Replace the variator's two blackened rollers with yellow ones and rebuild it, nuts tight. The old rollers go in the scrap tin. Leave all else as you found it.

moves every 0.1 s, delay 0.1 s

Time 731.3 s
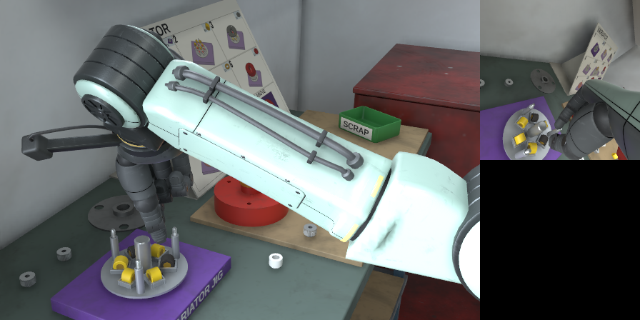C526 R475594402512599504490497599003t519540649i521572650m508552590r487548580e554561344

R500500500500500500500
R500500500
R500503500
R501508500
R502513501
R502516501
R502519501
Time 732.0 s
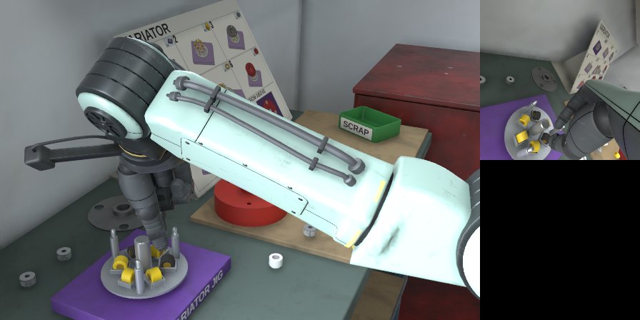C526 R475598402512599504490497599003t519540649i521572650m508552590r487548580e555561344

R502520501
R503517500
R502512500
hold
hold
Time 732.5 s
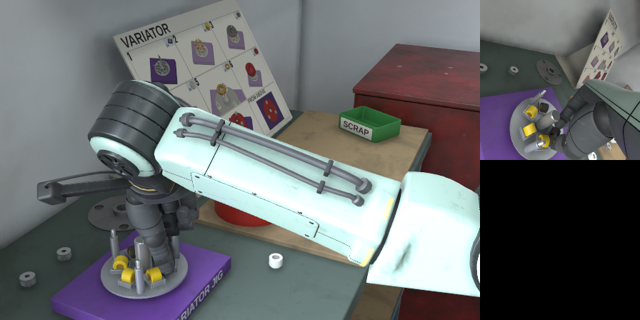C526 R476607402512599504490497599003t519540649i521572650m508552590r487548580e558562343

R500502500
Ri500501501
Rt500502500i500502501
Rt500505500
Ri500501500
Rt500502499i500497499
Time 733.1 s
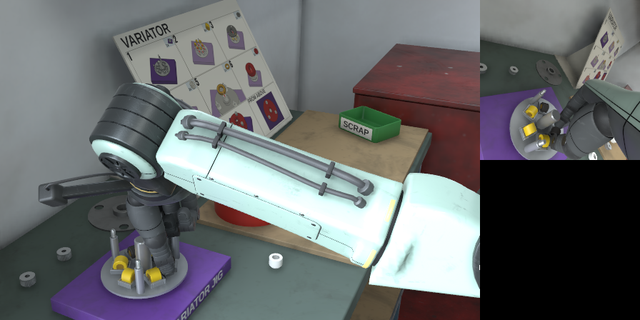C526 R477607402512599505490497599002t519541649i521573650m508552589r487548580e558562343

Rt501504498i501492498m500500498r500500498
Rt501508497i502489497m500500496r500500496
hold
Ri501492498m500500496r500500496
Rm500500496r500500497
